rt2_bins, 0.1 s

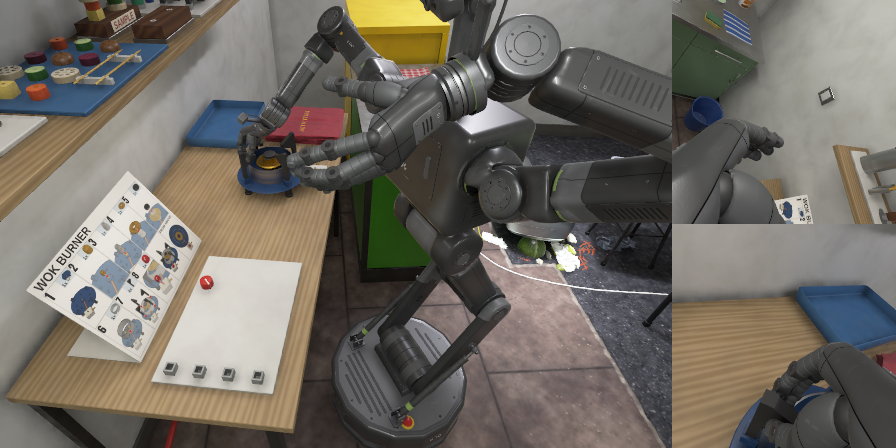R 325 -595 152, 31 6 -95, 24 -97 2, 11, tips 15 33 124, 25 59 125, 8 59 125, -10 43 56, -22 42 51. L 378 215 684, 68 -72 -16, -63 -68 36, 96, tips 15 12 123, 21 -106 124, 4 -106 125, -13 -107 122, -28 -104 102. Base. Camera 527 593 901, -30 -67 -68, -91 42 -1

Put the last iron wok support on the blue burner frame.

0 128 128 129 128 128 128 217 128 127 128 128 128 128 128 129 128 128 128 128 128 128 128 128 128 128 128 128 128 0 128 128 128 128 128 128 128 128 128 128 128 128 128 128 128 128 128 128
